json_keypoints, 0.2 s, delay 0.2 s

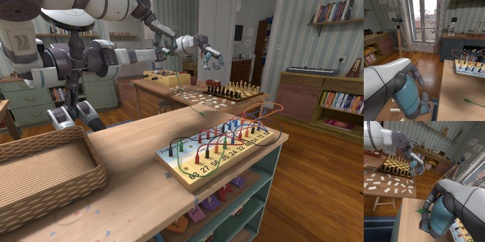R 581 264 332, -6 10 -99, 68 74 3, 0, tips 24 43 133, 27 69 136, 9 56 79. L 711 564 227, 13 -46 -88, -96 -27 0, 11, tips 24 -36 133, 26 -81 135, 9 -54 93. Camera 1193 -467 372, -53 74 -41, 82 58 -2
{"right": {"points": [588.2, 251.8, 451.6, 573.8, 256.2, 332.1, 587.3, 270.9, 332.7], "thumb": [23.9, 43.4, 133.1], "index": [27.2, 68.9, 135.9], "middle": [8.7, 56.0, 79.1]}, "left": {"points": [695.5, 618.9, 333.0, 696.0, 560.0, 227.3, 726.0, 568.4, 227.4], "thumb": [24.5, -35.9, 133.3], "index": [25.9, -80.7, 135.4], "middle": [8.6, -54.4, 92.9]}}

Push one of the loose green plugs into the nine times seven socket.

{"right": {"points": [581.7, 165.0, 497.9, 579.7, 156.7, 377.8, 594.4, 170.4, 378.3], "thumb": [25.1, 53.2, 128.2], "index": [29.2, 58.9, 129.9], "middle": [8.7, 56.1, 79.1]}, "left": {"points": [695.3, 618.9, 332.8, 695.8, 560.0, 227.1, 725.8, 568.4, 227.1], "index": [26.0, -81.3, 135.5], "middle": [8.6, -54.3, 92.5]}}
